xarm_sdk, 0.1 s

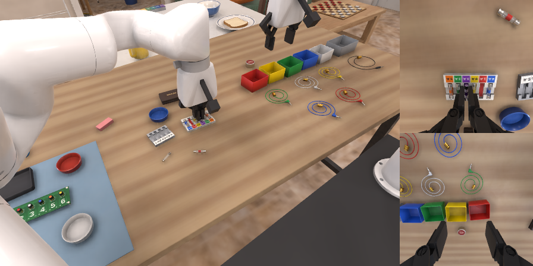R 497 -303 165, 0 0 -100, 11 99 0, 66. L 504 -11 34, 0 0 -100, 13 99 0, 6. Camera 54 255 476, 60 -36 -71, -55 -83 -5
right.set_servo_cartesian([496.9, -303.1, 165.3, 179.8, -0.1, 173.9])
right.set_gripper_position(631)
left.set_servo_cartesian([503.6, -10.8, 34.0, -180.0, -0.1, 172.3])
left.set_gripper_position(53)

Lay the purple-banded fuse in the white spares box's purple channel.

right.set_servo_cartesian([496.9, -303.0, 165.3, 179.8, -0.1, 173.9])
left.set_servo_cartesian([503.8, -11.7, 34.0, -180.0, -0.1, 172.6])
left.set_gripper_position(439)
